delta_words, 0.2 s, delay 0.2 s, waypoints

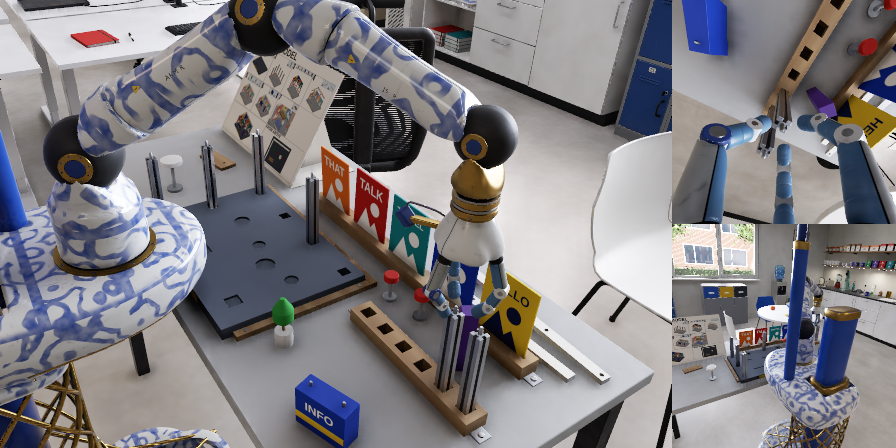R 182 544 656, 0 100 0, 84 0 54, 35, tips 0 -25 146, 22 13 147, -23 13 147. Base. Camera 735, 1 54 84, 100 -2 0

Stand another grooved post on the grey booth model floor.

R right 1 down 28 tipaway 0 close 14t500506500i492496500m505496500 B500500500
